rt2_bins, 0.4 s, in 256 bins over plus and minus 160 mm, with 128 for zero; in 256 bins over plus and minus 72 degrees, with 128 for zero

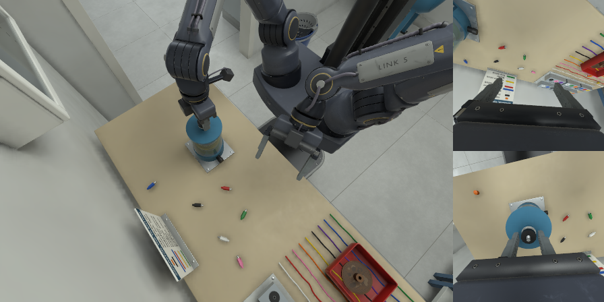R 483 -76 206, 0 0 -100, 10 99 0, 40. L 402 165 206, 60 23 -77, -36 93 -1, 110. Base. Camera 619 238 746, -22 -33 -92, -79 62 -3

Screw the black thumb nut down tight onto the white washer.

0 128 128 128 128 128 213 163 128 128 128 128 128 128 1 128 128 128
